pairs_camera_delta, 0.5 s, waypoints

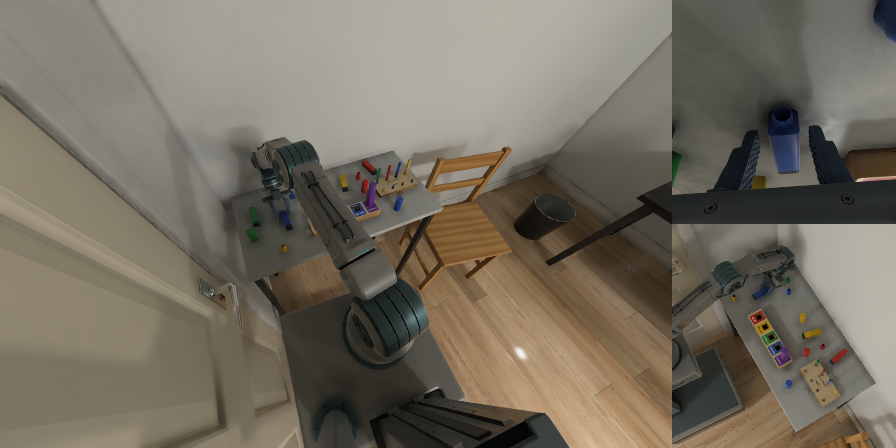R -216 -42 938, 22 87 45, 90 -36 24, 44. Base. Head -19 55. Camera 774, 0 -57 -82

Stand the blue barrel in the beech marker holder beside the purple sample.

position x=+0 y=+5 z=+7 rotation rx=+0.1 ry=+0.0 rz=+0.1 grip=-23 | base forward=+0 left=+0 turn_left=+0.1
